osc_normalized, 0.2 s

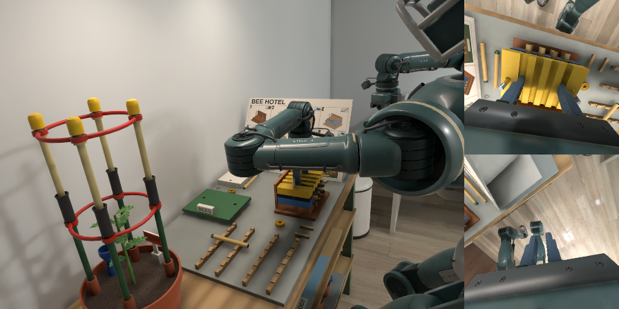R 329 -228 194, 0 1 -100, 3 -100 -1, 18. L 400 120 109, 0 0 -100, -38 93 0, 64. Base. Camera -202 807 566, 75 -54 -37, -61 -78 -11

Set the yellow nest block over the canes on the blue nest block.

[0.000, 0.000, 0.000, 0.000, 0.000, 0.000, 0.68, -0.004, 0.000, -0.050, 0.000, 0.000, 0.000, 0.01, 0.000, 0.000, 0.000]
